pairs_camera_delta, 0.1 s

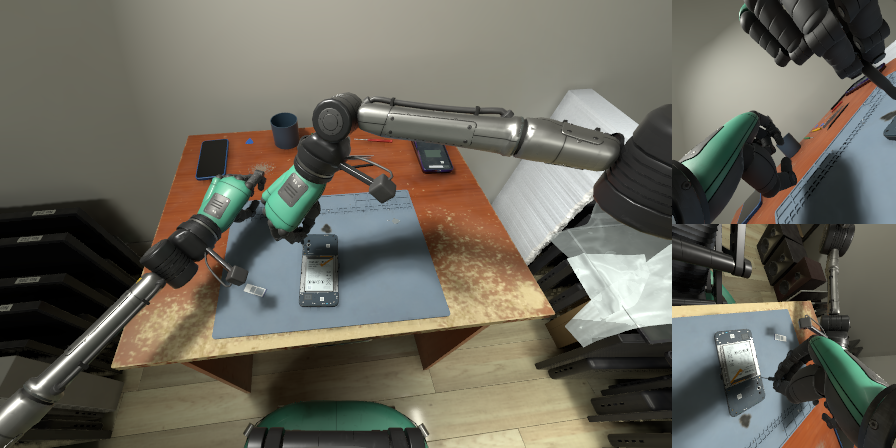R -63 15 498, 0 38 92, -75 61 -25, 0, tips 16 36 125, 21 47 122, 4 52 123, -9 33 67, -19 34 62. L -161 -63 592, 24 -21 95, -37 88 29, 11, tips 17 -29 106, 18 -65 108, 7 -44 74, -10 -40 66, -21 -39 60. Base. Head 0 44. Camera 1257, 0 -60 -80

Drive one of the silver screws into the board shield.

R: position x=+0 y=+0 z=+0 thumb thumb_x=-1 thumb_y=+5 thumb_z=-1 index index_x=+0 index_y=-1 index_z=-1 middle middle_x=+0 middle_y=-2 middle_z=+0 ring ring_x=+0 ring_y=-1 ring_z=+1 little little_x=+1 little_y=+0 little_z=+0 | L: position x=+0 y=+0 z=+0 grip=+1 thumb thumb_x=+0 thumb_y=+1 thumb_z=+0 index index_x=+0 index_y=+0 index_z=+0 middle middle_x=+0 middle_y=+0 middle_z=+0 ring ring_x=+0 ring_y=+0 ring_z=+0 little little_x=+0 little_y=+0 little_z=+0 | base forward=+0 left=+0 turn_left=+0.0 | head pan=+0.1 tilt=+0.0
